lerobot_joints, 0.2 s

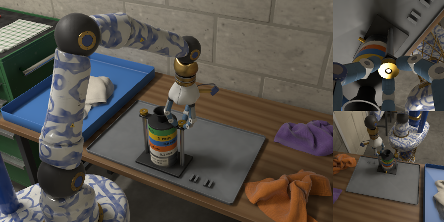R joints -23 15 -23 105 11 63 149, 471 37 198, -3 6 -100, -90 -44 0, 23, tips 0 -19 146, 17 10 146, -18 10 147. Torso joints 498. Base. Camera -129 -690 912, 49 65 -58, 79 -61 -3
{"j1.pos": -22.8, "j2.pos": 15.4, "j3.pos": -23.3, "j4.pos": 105.1, "j5.pos": 10.8, "j6.pos": 62.7, "j7.pos": 148.8, "grip.pos": 16, "thumb_x.pos": 0.0, "thumb_y.pos": -19.4, "thumb_z.pos": 146.2, "index_x.pos": 16.9, "index_y.pos": 10.0, "index_z.pos": 145.8, "middle_x.pos": -17.5, "middle_y.pos": 10.0, "middle_z.pos": 147.0, "t1.pos": 498.5, "forward.pos": 0.0, "left.pos": 0.0, "turn_left.pos": 0.0}

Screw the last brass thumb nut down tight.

{"j1.pos": -21.3, "j2.pos": 15.0, "j3.pos": -21.6, "j4.pos": 105.0, "j5.pos": 10.2, "j6.pos": 63.0, "j7.pos": 138.3, "grip.pos": 18, "thumb_x.pos": 0.0, "thumb_y.pos": -21.4, "thumb_z.pos": 146.2, "index_x.pos": 17.5, "index_y.pos": 9.8, "index_z.pos": 145.7, "middle_x.pos": -18.4, "middle_y.pos": 9.7, "middle_z.pos": 146.8, "t1.pos": 498.5, "forward.pos": 0.1, "left.pos": 0.0, "turn_left.pos": 0.0}
